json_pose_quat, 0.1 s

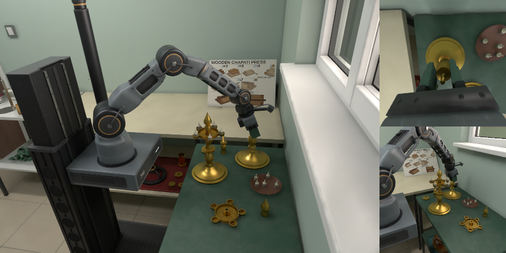R 592 278 148, 36 7 -93, 19 -98 0, 29. Base. Camera 579 -804 757, -22 85 -47, 97 22 -6
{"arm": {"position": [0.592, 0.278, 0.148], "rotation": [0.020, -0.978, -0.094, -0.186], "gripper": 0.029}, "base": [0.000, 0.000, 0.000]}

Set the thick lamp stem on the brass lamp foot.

{"arm": {"position": [0.592, 0.280, 0.146], "rotation": [0.020, -0.976, -0.105, -0.188], "gripper": 0.000}}
